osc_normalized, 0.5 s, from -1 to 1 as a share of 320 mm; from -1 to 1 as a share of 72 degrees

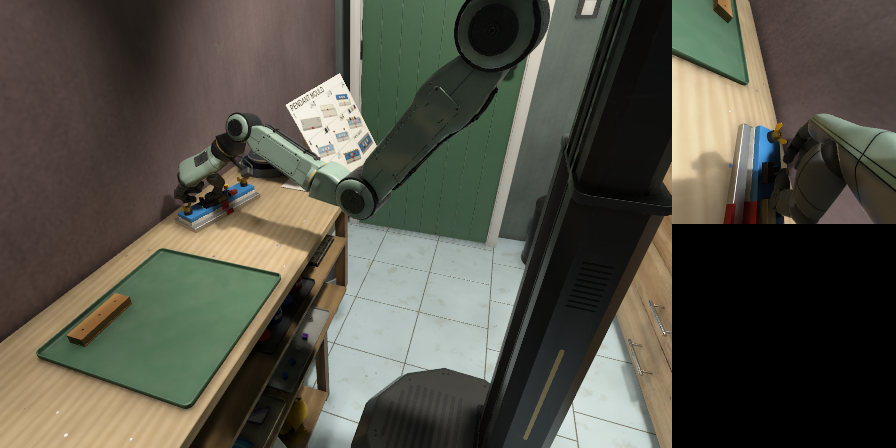R 780 -57 49, 31 -26 -91, 74 67 6, 8, tips 22 37 129, 24 76 131, 8 52 90, -13 49 80. Base. Camera 65 713 585, 32 -78 -54, -93 -37 -2

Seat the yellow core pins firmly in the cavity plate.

[0.001, -0.018, 0.109, 0.016, 0.017, -0.027, 0.79, 0.000, -0.009, 0.000, -0.001, 0.008, 0.000, 0.000, 0.000, 0.000, 0.000, 0.000, 0.000, 0.000, 0.000, 0.000]
